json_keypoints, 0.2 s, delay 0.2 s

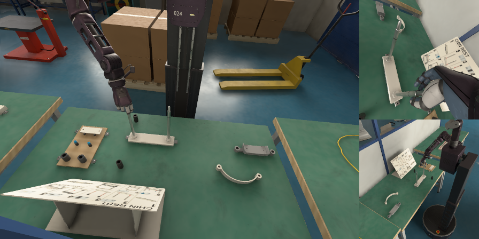R 445 -195 235, -20 -16 -97, 76 60 -26, 22, tips 12 22 104, 20 56 106, 5 56 105, -8 34 56, -18 33 50. Base. Camera 937 88 741, -68 -6 -73, -15 99 6
{"arm": {"points": [469.5, -176.1, 350.6, 429.4, -207.8, 240.0, 461.0, -182.6, 229.2], "thumb": [12.4, 21.7, 104.5], "index": [20.4, 56.1, 105.5], "middle": [4.8, 56.1, 105.1], "ring": [-8.4, 33.8, 55.6], "little": [-18.0, 32.6, 50.1]}, "base": [0.0, 0.0, 0.000]}

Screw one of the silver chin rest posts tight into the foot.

{"arm": {"points": [469.5, -176.4, 349.7, 431.7, -206.6, 238.5, 458.2, -185.3, 229.2], "thumb": [12.4, 26.7, 104.5], "index": [19.4, 50.1, 105.5], "middle": [4.8, 51.1, 105.1], "ring": [-8.4, 33.8, 55.7], "little": [-17.9, 32.3, 49.8]}, "base": [0.0, -0.1, 0.000]}
